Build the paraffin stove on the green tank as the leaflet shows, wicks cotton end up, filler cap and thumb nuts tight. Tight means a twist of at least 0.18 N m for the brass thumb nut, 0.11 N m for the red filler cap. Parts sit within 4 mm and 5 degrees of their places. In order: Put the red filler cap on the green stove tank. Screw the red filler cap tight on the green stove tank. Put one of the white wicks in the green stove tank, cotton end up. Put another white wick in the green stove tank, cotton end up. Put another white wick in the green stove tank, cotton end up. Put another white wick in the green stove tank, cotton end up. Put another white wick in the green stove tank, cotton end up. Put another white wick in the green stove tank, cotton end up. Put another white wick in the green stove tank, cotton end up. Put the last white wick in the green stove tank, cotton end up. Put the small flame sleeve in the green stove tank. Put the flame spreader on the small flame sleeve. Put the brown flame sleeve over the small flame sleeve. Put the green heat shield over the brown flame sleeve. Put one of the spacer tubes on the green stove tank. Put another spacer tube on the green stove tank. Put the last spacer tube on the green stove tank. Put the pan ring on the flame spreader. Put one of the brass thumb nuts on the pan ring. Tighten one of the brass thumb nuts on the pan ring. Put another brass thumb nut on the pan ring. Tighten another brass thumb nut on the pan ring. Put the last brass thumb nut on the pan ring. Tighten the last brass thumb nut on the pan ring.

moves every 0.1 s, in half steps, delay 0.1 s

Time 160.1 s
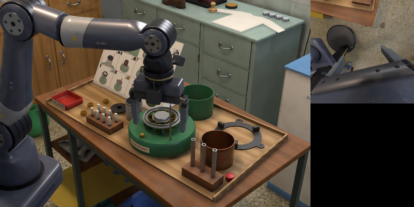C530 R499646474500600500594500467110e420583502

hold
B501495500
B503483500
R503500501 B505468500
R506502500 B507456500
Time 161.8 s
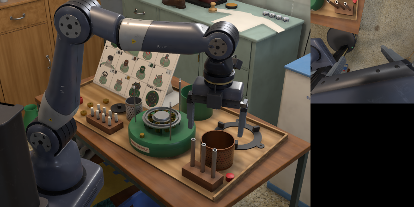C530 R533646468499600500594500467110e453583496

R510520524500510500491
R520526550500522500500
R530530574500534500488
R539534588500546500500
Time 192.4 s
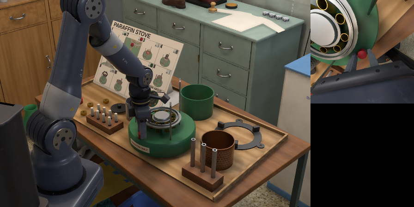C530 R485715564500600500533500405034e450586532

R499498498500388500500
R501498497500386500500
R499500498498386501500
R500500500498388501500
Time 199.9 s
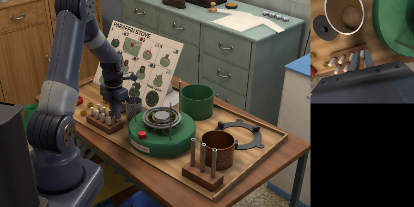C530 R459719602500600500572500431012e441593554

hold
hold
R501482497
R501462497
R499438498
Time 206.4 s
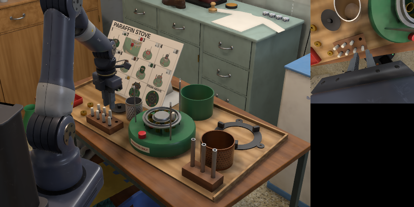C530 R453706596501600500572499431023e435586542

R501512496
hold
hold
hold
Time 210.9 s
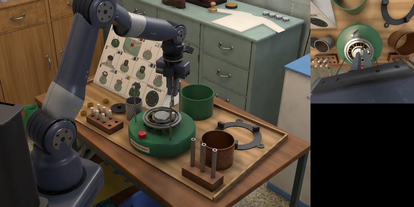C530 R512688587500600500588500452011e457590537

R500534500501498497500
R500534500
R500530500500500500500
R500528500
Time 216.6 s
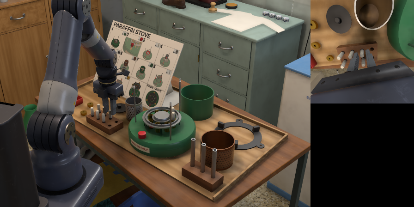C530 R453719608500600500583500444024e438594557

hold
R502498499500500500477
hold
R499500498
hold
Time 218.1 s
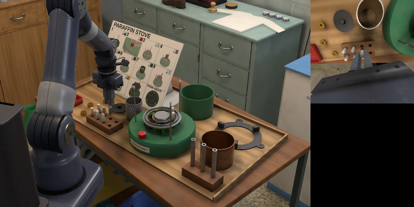C530 R454706607500600500583500444012e436590550

R570440482
R581450470
R586458460
R587460456
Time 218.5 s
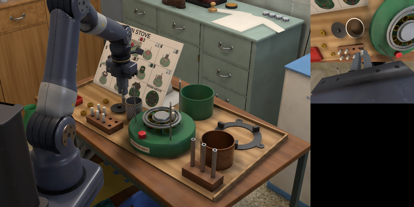C530 R472692602500600500583500444010e440586540

R583466451
R582468449499498498500
R581472445
R581474439
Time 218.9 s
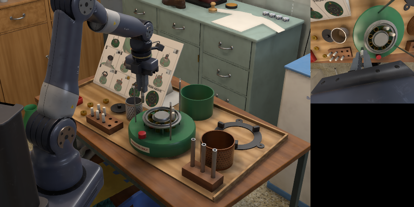C530 R490686591500600500583500445010e444584533

R577478433
R569486434
R550504440
R532520450
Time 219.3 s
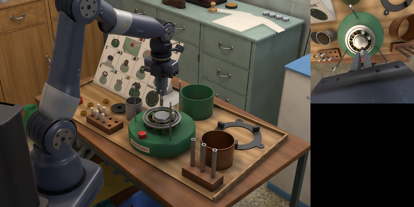C530 R504683578500600500583500445010e448584529

R516526470
R505522488
R499512498
hold
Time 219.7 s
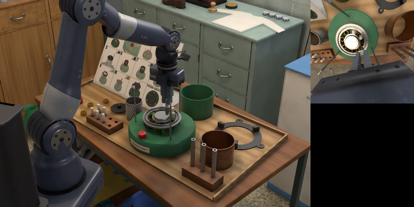C530 R507688572500600500583500445010e450585528

hold
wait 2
R500512500
R500526500
R499534503
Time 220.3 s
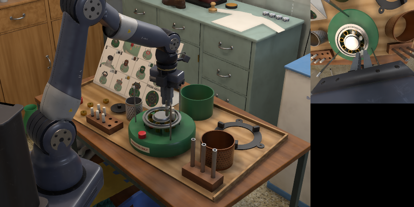C530 R507690573500600500583500445010e451585528

R499536503
R500532500
R499526498
R499530498500502500500
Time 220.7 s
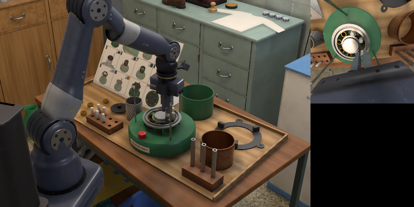C530 R507697573500600500583500445010e454587531

R500538500
R500534500
R499524498
R499512498
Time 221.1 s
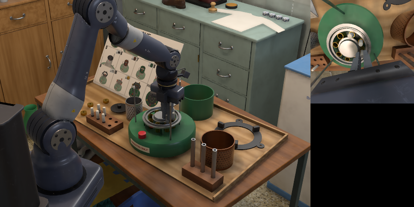C530 R507705573500600499583500444010e458589534

hold
hold
R500500500
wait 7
R500500500500500500515
R500500500500500500509
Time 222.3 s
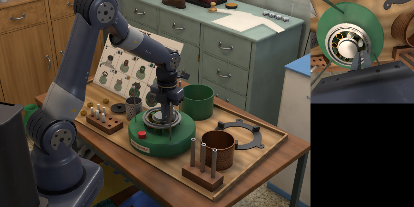C530 R507705573500600499583500444010e458589534

hold
R499498498
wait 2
R499498498
R500486500
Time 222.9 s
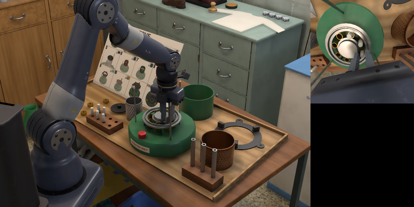C530 R507705573500600499583500444019e458589534

R499470503
R497454511
R495448525
R478458551
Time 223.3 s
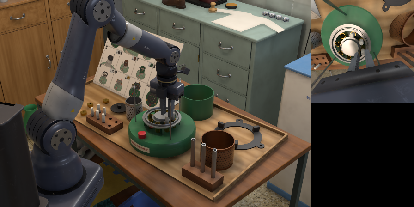C530 R507698575500600499583500444019e454587532

R458474572500498500505
R439488578
R426496570
R416502560
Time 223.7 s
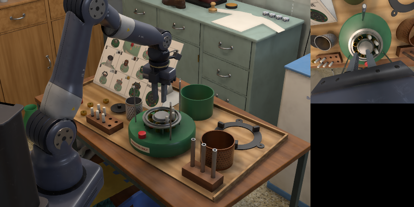C530 R497693590500600499583499445024e449587538

R413504551
R409508544503500501500
R405510537503500501503
R402514527
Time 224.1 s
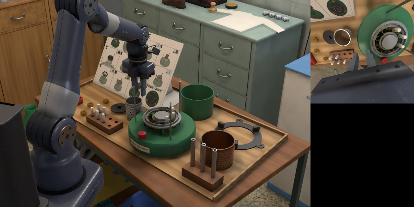C530 R477694601500600500583499445026e442587541

R403520518500500500495
R403528506
R410536495
R430546484
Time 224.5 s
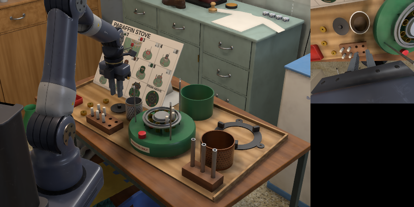C530 R458698605501600499583499445022e436586543

R453550479
R478540484
R491528490
R499514496
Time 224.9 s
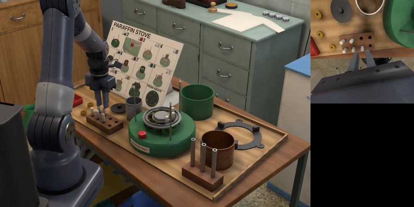C530 R447708602501600499583499445022e433587546

hold
R501500497
hold
hold
R499508498
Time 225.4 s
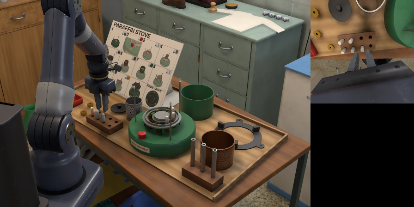C530 R446710601501600500583499445022e433588547

R501520497501500502500
R502530499
R502534499
R499528498
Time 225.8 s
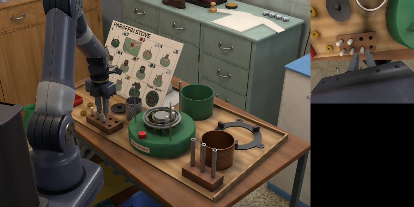C530 R447714601500600500583500445022e434590550

R499518498
R502508499
hold
hold
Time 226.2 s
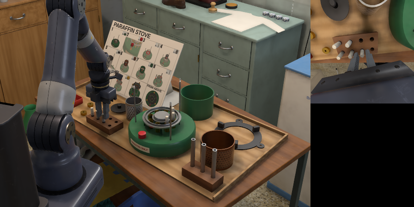C530 R447719601500600500583500445022e435592553

R499498498500502500478
hold
hold
hold
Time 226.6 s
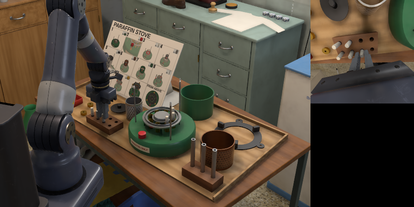C530 R447719601500600500583500444011e435592553

hold
hold
R500482500
R500464500
R501444497502498499500
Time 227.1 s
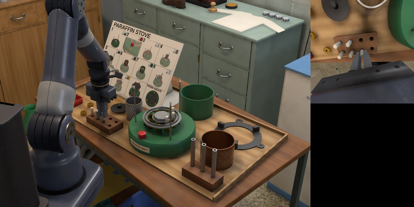C530 R447715601500600500583500444010e434590551

R505428490
R522424470500494500500
R541434451498490501500
R559440441498488501500
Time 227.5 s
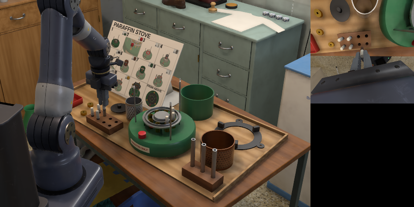C530 R451700596500600500585500448010e433583537

R569446438500486500500
R577452440499482498500
R583456444499480498500
R587458451497482499500
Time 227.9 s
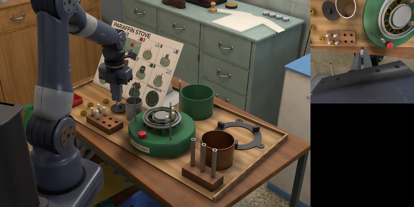C530 R465690584500600501591501458010e433580526

R592462454497482499500
R597472461499482498500
R599482469499484498500
R590502478499488498500
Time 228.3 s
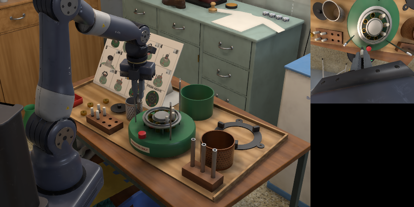C530 R488682574499600500596501471010e438580522

R574518487499490498500
R544526494
R519524500499498498500
R504514501
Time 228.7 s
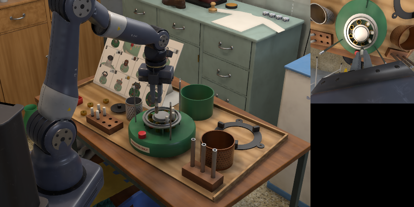C530 R498687573500600500597500476010e445582526

hold
hold
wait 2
R499514498
R499526498
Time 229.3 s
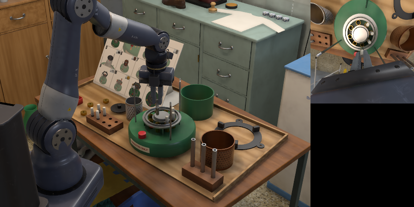C530 R499688573500600500597500476010e445583526

R499534498
R499534498
R499532498
R502528499
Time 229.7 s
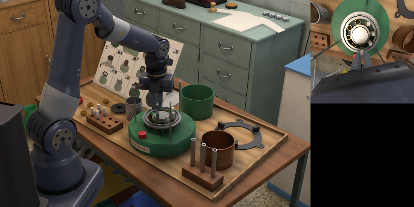C530 R498694572500600500597500476010e448584528

R502532499
R499536498
R499534498
R500524500
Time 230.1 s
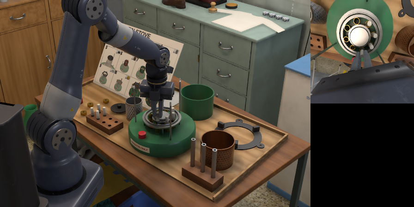C530 R499703572500600500597500476010e452586532

R500512500
hold
hold
R499500498501500502514
R499500498501500502509
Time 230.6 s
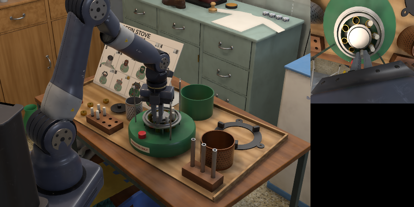C530 R499705572500600500597500476010e453587533

hold
hold
hold
hold
R500482500
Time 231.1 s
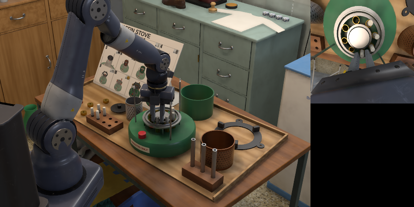C530 R499705572499600500597501476019e453587533

R499464503
R497454518500502500500
R491454537500506500504
R479466565500512500500
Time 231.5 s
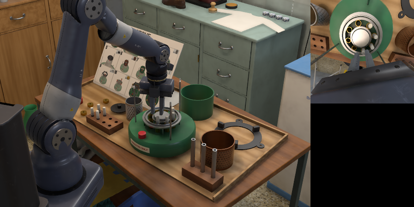C530 R498696576500600500597500474023e449585531

R465484589500516500500
R450502594500520500500
R437510587500522500500
R427512580500524500500
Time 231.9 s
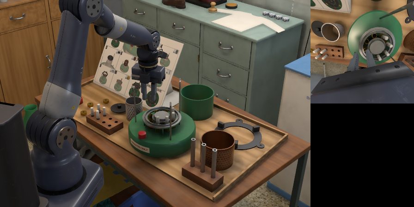C530 R489695594500600499593500462023e448587538

R418516572500526500500
R410518560503526501500
R406520547503524501500
R400524534502524499500
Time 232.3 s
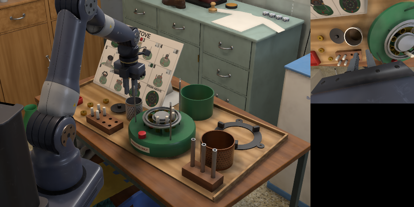C530 R468699610500600499582499443023e441590548

R400528523500522500500
R411532509501518502500
R427536500503512501500
R457532497503508501500
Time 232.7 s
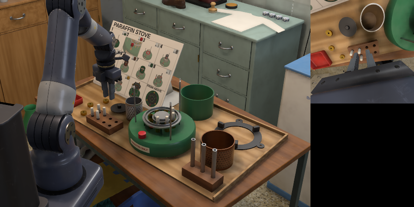C530 R449707613501600500574499433023e434591552

R482526495
R497514497
hold
R499498498
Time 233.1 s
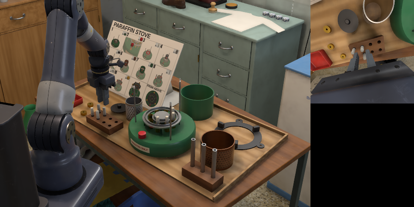C530 R446710613500600500573500431023e433592554

hold
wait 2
R502510499498502501500
R502520499
R502530499
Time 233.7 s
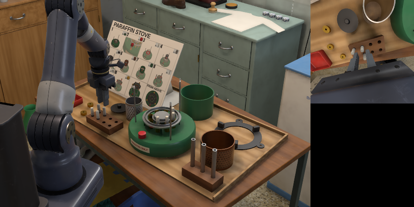C530 R446712613500600499572499431023e433592555

R501534497
R502528499
R502516499
R499508498
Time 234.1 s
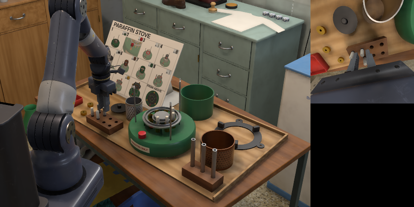C530 R446718613500600499572499431023e434595559

R499502498
hold
R501498497500500500477
hold
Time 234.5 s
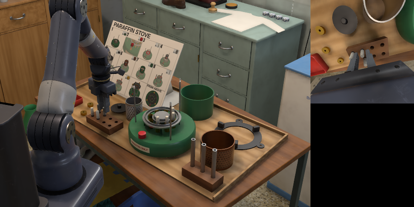C530 R446719613500600499572499431023e435596560

hold
hold
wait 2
R500482500
R500462500
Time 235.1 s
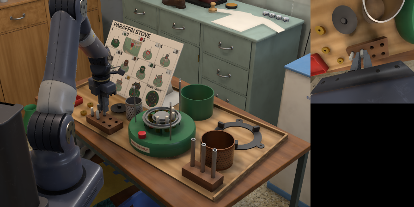C530 R446719613500600499572499431011e435596560

R501442497
R509430495500502500500
R536432487500504500500
R566440477500506500500
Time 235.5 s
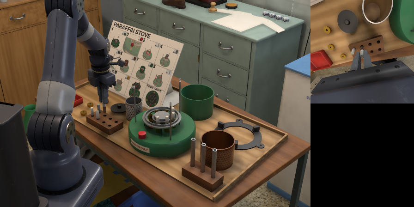C530 R447707613500600499572499430011e433591553

R583450471500510500500
R592454467500512500500
R594456466499512498500
R595456468499512498500
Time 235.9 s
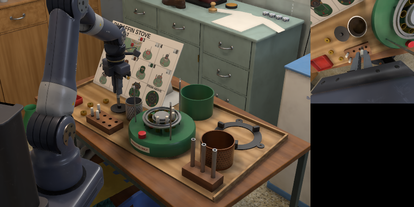C530 R464696607499600500567500425011e438587544

R595456468499512498500
R595460468500514500500
R599464467500514500500
R597474467499510498500
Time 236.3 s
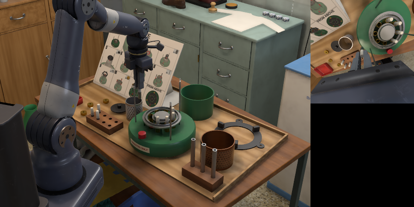C530 R485686600500600500559500419011e444586539

R587492470499508498500
R572512475500508500500
R541522485
R517524493499502498500
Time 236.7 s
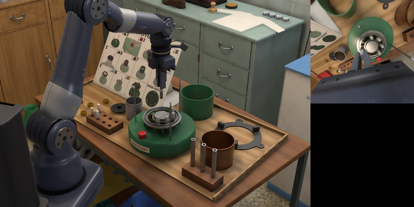C530 R505685593499600500552500415011e454589539

R503514497
hold
hold
hold
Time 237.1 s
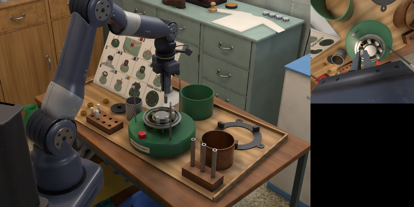C530 R506688593500600499552499415011e454590539

hold
R499512498
R499526498
R499532498
R499534498
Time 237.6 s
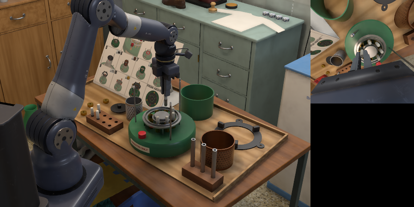C530 R506692593500600499552499415011e456591540

R500530500
R500526500
R499532498
R499538498
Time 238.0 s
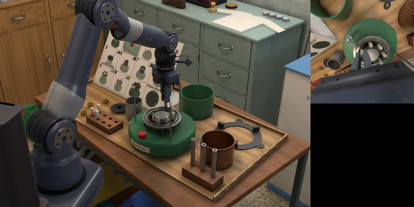C530 R506700593500600499552499415011e458593543

R499532498
R499524498
hold
hold
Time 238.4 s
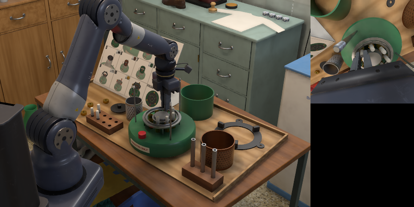C530 R506705593500600499552500415011e460595545

hold
R500500500500502500514
R500500500500502500509
hold
hold
